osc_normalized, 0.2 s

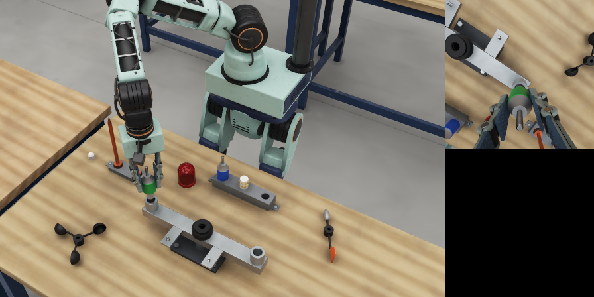R 535 -1 177, 0 0 -100, 75 -66 0, 34. Base. Camera 1195 609 1173, -61 -36 -71, -51 86 0

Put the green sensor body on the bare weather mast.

[0.000, 0.000, -0.024, 0.000, 0.000, 0.000, 0.62, 0.000, 0.000, 0.000]
